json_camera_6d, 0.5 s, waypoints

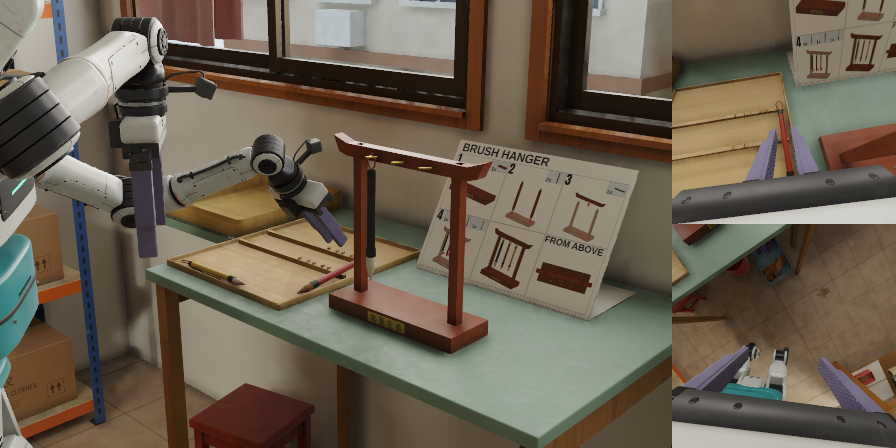R -253 10 1209, 1 95 30, 11 30 -95, 128. L -3 27 1811, 48 61 63, 68 19 -71, 25. Base. Camera 679, -1 -95 -30
{"right": {"position": [-0.253, 0.010, 1.209], "rotation": [0.994, -0.045, 0.102, 0.111, 0.301, -0.947], "gripper": 0.128}, "left": {"position": [-0.003, 0.027, 1.811], "rotation": [0.551, -0.769, 0.324, 0.681, 0.191, -0.707], "gripper": 0.025}, "base": [0.000, 0.000, 0.000]}

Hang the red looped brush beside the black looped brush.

{"right": {"position": [-0.253, 0.010, 1.209], "rotation": [0.994, -0.044, 0.102, 0.111, 0.302, -0.947], "gripper": 0.128}, "left": {"position": [0.031, 0.084, 1.867], "rotation": [0.571, -0.725, 0.384, 0.712, 0.206, -0.671], "gripper": 0.025}, "base": [0.000, 0.000, 0.000]}
